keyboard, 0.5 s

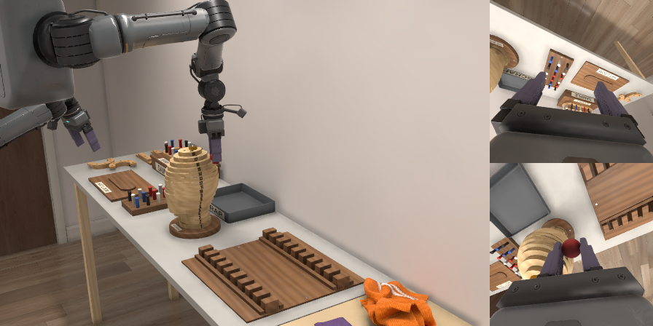R -113 556 1835, 0 100 0, 21 0 -98, 34. L -557 558 2036, 25 94 24, -70 0 71, 94. Base. Camera 818, -1 30 95, 100 4 0

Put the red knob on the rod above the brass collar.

R> a36 r60 w27 q21 x34
